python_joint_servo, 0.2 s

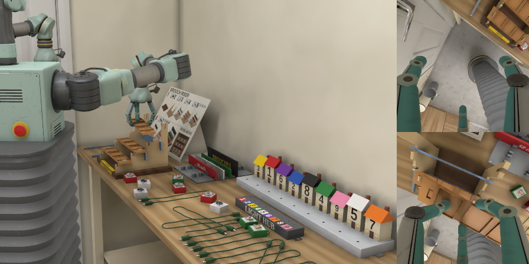R joints 100 48 -102 88 -112 92 -8, 568 -300 206, 14 7 -99, -93 -33 -15, 56, tips 0 -35 146, 32 17 146, -32 17 146. L joints 111 7 -102 50 -108 118 -88, 609 74 343, 0 0 -100, 0 -100 0, 142, tips 0 82 147, 71 -41 147, -71 -41 147. Torso joints 444. Base. Camera -1453 -579 666, 97 2 -24, 2 -100 1
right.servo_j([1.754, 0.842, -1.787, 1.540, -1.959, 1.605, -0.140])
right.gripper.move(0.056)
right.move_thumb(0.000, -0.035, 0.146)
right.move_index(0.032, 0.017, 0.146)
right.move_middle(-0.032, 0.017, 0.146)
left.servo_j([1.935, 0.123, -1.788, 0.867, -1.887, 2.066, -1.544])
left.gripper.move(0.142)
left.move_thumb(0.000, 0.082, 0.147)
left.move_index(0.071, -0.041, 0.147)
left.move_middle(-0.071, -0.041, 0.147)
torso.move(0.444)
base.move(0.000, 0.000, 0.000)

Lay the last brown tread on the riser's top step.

right.servo_j([1.746, 0.830, -1.788, 1.509, -1.952, 1.604, -0.158])
right.gripper.move(0.042)
right.move_index(0.029, 0.016, 0.146)
right.move_middle(-0.029, 0.017, 0.145)
left.servo_j([1.926, 0.101, -1.798, 0.818, -1.886, 2.072, -1.575])
base.move(0.029, -0.023, 0.048)
